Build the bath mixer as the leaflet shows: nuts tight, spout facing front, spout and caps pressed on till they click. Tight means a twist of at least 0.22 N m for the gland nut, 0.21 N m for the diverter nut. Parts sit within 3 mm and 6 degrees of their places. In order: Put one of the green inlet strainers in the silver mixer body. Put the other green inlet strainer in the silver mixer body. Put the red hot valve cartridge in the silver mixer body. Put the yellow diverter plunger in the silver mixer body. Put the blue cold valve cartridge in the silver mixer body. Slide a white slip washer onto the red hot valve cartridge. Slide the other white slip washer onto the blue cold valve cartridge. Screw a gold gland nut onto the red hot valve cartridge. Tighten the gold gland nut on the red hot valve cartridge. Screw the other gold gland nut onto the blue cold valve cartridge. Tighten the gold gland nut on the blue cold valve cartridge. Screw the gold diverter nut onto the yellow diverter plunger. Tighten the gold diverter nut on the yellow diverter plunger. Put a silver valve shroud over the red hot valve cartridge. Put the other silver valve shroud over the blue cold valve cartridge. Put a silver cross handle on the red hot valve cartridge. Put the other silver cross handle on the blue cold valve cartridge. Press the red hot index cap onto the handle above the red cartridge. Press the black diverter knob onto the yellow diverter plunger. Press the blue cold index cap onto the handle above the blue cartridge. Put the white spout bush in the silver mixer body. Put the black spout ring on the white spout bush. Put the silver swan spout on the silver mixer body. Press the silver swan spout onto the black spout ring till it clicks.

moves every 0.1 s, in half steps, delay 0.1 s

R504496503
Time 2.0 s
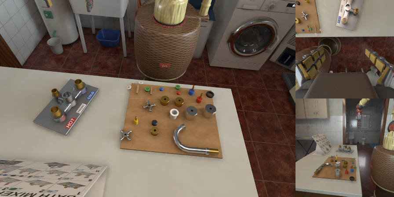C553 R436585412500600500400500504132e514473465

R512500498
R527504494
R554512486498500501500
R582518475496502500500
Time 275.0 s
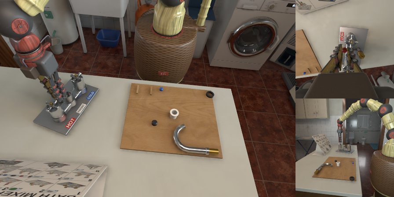C553 R426629347501600501403501523014e486517421

R476502493499500503500
R492510498
R501508502
hold
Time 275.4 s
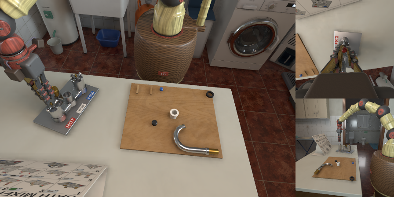C553 R419630345500600501403500523014e482521418

hold
hold
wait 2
R505496502
hold
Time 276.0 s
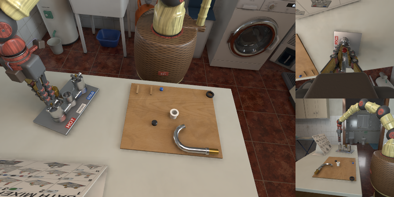C553 R419630345500600501403500523014e482521418

R506494503
hold
hold
hold
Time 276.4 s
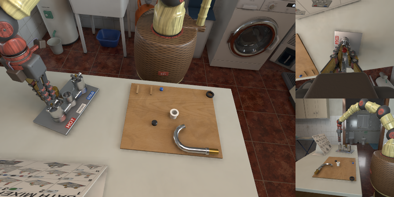C553 R420630345500600501403500523014e483521419

R501500502
R503504501
R504506503
R504506503
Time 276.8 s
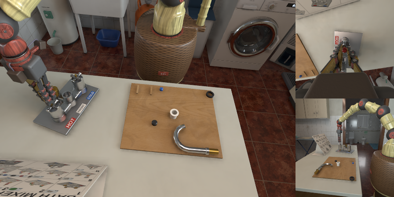C553 R420631345500600501403500523014e483521418

R504506503499500498500
R503506501
R501508502
R501508502
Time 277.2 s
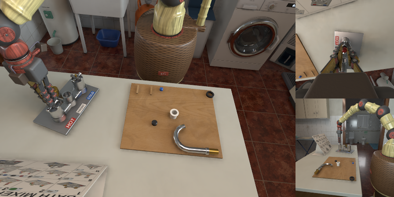C553 R420633345501600501403501523014e482522418

R504508503
R504510503
R504514503
R501512502
